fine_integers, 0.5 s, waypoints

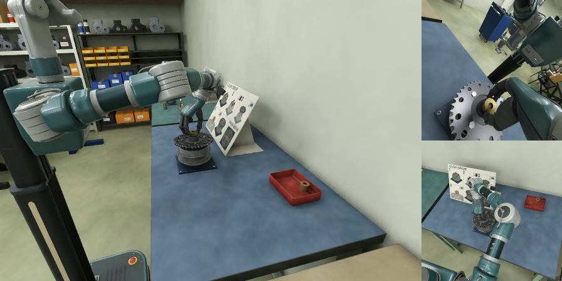R 494 -3 146, 0 0 -100, -96 -27 0, 28, tips 14 25 124, 24 68 125, 6 68 125, -10 43 56, -22 42 51. Base. Camera 310 -816 480, 28 87 -41, 95 -32 -3
49444,-318,14604,-25018,18953,-59,2815,1424,2452,12401,2376,6762,12525,591,6771,12487,-992,4310,5578,-2188,4177,5071,0,0,0

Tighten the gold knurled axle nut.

49347,-317,14552,-10984,29358,48,1369,1715,4140,12004,2301,5898,12262,642,6097,12250,-1004,4335,5567,-2117,4094,5137,-38,-27,-7
